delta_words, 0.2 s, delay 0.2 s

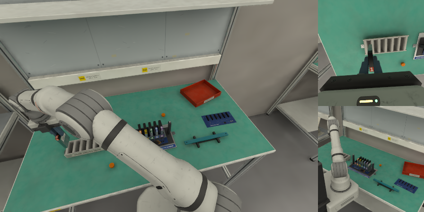R -476 602 384, 5 100 0, 97 -5 24, 13. Base. Camera 775, 0 73 68, 100 0 0

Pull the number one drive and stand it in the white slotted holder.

R left 7 down 20 near 1 tipaway 0 close 13
